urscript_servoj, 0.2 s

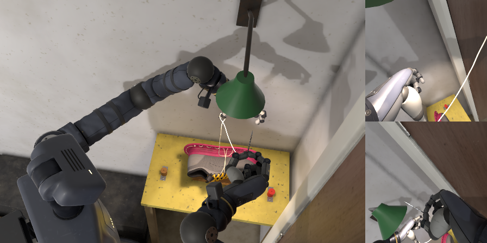R joints 99 47 -28 118 67 -94 125, 458 -172 745, 54 82 -19, 83 -56 -3, 0, tips 18 39 107, 20 51 108, 7 45 63, -10 43 56, -22 41 51. L joints 91 11 -38 79 65 -91 22, 589 -23 567, 8 -27 -96, -77 59 -23, 73, tips -8 25 112, 15 -83 114, 6 -44 74, -10 -41 66, -22 -39 59. Torso joints 768. Base. Camera 119 -448 1487, 28 47 -83, 87 -50 1
servoj([1.7334, 0.8182, -0.4839, 2.0627, 1.1718, -1.6429, 2.1742]) # right
rq_move(255) # right
set_thumb([0.018, 0.039, 0.107]) # right
set_index([0.020, 0.051, 0.108]) # right
set_middle([0.007, 0.045, 0.063]) # right
set_ring([-0.010, 0.043, 0.056]) # right
set_little([-0.022, 0.041, 0.051]) # right
servoj([1.5851, 0.1834, -0.6686, 1.3871, 1.1425, -1.5833, 0.3890]) # left
rq_move(61) # left
set_thumb([-0.008, 0.025, 0.112]) # left
set_index([0.015, -0.083, 0.114]) # left
set_middle([0.006, -0.044, 0.074]) # left
set_ring([-0.010, -0.041, 0.066]) # left
set_little([-0.022, -0.039, 0.059]) # left
set_torso([0.768])
set_base([0.000, 0.000, 0.0000])

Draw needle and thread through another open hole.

set_thumb([0.020, 0.052, 0.098]) # right
set_index([0.021, 0.041, 0.102]) # right
set_little([-0.021, 0.041, 0.052]) # right
rq_move(62) # left
set_middle([0.006, -0.044, 0.073]) # left
set_ring([-0.010, -0.041, 0.065]) # left
set_little([-0.021, -0.040, 0.059]) # left
set_base([0.000, 0.000, 0.0001])
